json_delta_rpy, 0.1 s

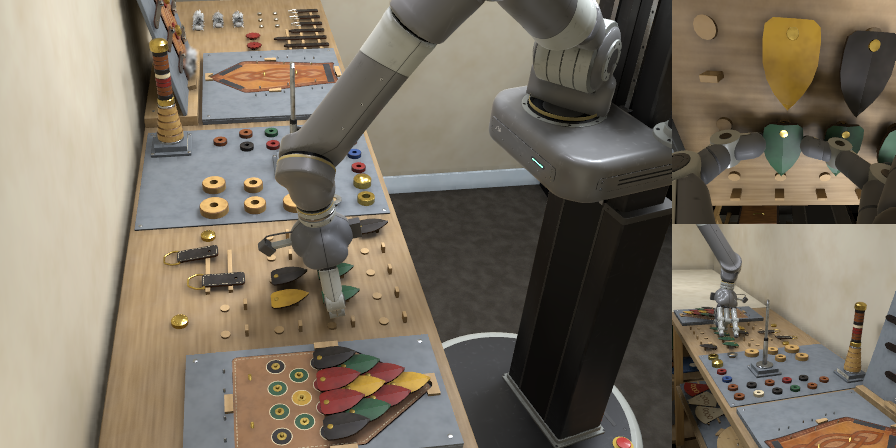R 514 57 15, -17 -1 -99, -22 -98 4, 34, tips 0 -30 158, 30 122 159, 0 27 160, -30 119 162. Base. Camera 864 953 861, -30 -75 -59, -93 36 2

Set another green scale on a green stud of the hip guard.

{"arm": {"position": {"x": 0.0, "y": 0.0, "z": 2.6}, "grip": 0.21, "ring": {"ring_x": 0.0, "ring_y": -0.8, "ring_z": 1.0}}}
